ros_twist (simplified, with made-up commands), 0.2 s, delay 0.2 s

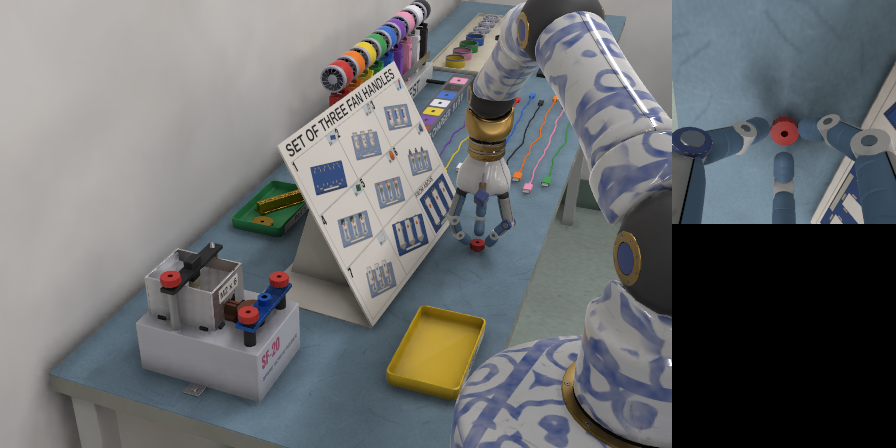R 443 -448 30, -1 0 -100, 99 -13 -1, 28, tips 0 -22 146, 19 11 146, -19 11 147. Base. Camera -33 666 714, 50 -72 -49, -82 -57 0

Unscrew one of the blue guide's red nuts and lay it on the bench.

twist: {linear: {x: 0.002, y: 0.020, z: 0.195}, angular: {x: -0.05, y: 0.01, z: -1.25}}
gripper: {position: 0.032}
thumb: {thumb_x: 0.000, thumb_y: 0.000, thumb_z: 0.000}
index: {index_x: 0.000, index_y: 0.000, index_z: 0.000}
middle: {middle_x: 0.000, middle_y: 0.000, middle_z: 0.000}
cmd_vel: {linear: {x: 0.000, y: 0.000}, angular: {z: 0.00}}
